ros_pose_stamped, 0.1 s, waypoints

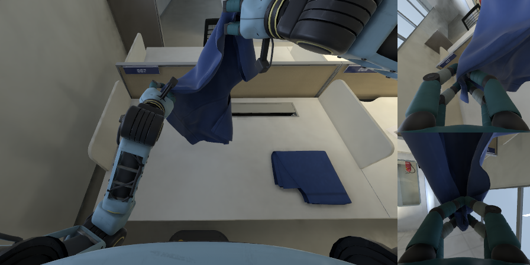R 538 -81 1426, 89 34 -32, -35 94 3, 0, tips 19 -2 131, 19 6 132, -19 8 130, -19 -9 130. L 520 113 1220, 90 2 -43, -26 -76 -59, 0, tips 18 -1 129, 19 -14 134, -19 -8 133, -19 7 132. Base. Head 0 55. Camera 126 -1 1574, 57 0 -82, 0 -100 0
right_pose: {position: {x: 0.5382, y: -0.0808, z: 1.4260}, orientation: {x: -0.134, y: 0.800, z: 0.114, w: 0.574}}
right_gripper: {position: 0.0000}
right_thumb: {thumb_x: 0.0186, thumb_y: -0.0024, thumb_z: 0.1311}
right_index: {index_x: 0.0186, index_y: 0.0064, index_z: 0.1324}
right_middle: {middle_x: -0.0186, middle_y: 0.0083, middle_z: 0.1297}
right_ring: {ring_x: -0.0186, ring_y: -0.0087, ring_z: 0.1297}
left_pose: {position: {x: 0.5195, y: 0.1133, z: 1.2199}, orientation: {x: -0.796, y: 0.286, z: -0.499, w: 0.190}}
left_gripper: {position: 0.0000}
left_thumb: {thumb_x: 0.0183, thumb_y: -0.0007, thumb_z: 0.1292}
left_index: {index_x: 0.0186, index_y: -0.0136, index_z: 0.1342}
left_middle: {middle_x: -0.0186, middle_y: -0.0085, middle_z: 0.1331}
left_ring: {ring_x: -0.0186, ring_y: 0.0072, ring_z: 0.1324}
base: {forward: 0.0000, left: 0.0000, turn_left: 0.000}
head: {pan: 0.000, tilt: 0.962}

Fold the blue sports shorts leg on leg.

right_pose: {position: {x: 0.5409, y: -0.0902, z: 1.4241}, orientation: {x: -0.137, y: 0.809, z: 0.096, w: 0.563}}
right_gripper: {position: 0.0001}
right_thumb: {thumb_x: 0.0186, thumb_y: 0.0266, thumb_z: 0.1099}
right_index: {index_x: 0.0186, index_y: -0.0357, index_z: 0.0954}
right_middle: {middle_x: -0.0186, middle_y: -0.0284, middle_z: 0.1005}
right_ring: {ring_x: -0.0186, ring_y: 0.0283, ring_z: 0.1015}
left_pose: {position: {x: 0.5242, y: 0.1220, z: 1.2345}, orientation: {x: -0.789, y: 0.331, z: -0.477, w: 0.200}}
left_thumb: {thumb_x: 0.0186, thumb_y: -0.0270, thumb_z: 0.1103}
left_index: {index_x: 0.0186, index_y: 0.0351, index_z: 0.0949}
left_middle: {middle_x: -0.0186, middle_y: 0.0350, middle_z: 0.0962}
left_ring: {ring_x: -0.0186, ring_y: -0.0348, ring_z: 0.0961}
base: {forward: -0.0001, left: 0.0005, turn_left: 0.000}
head: {pan: 0.000, tilt: 0.946}
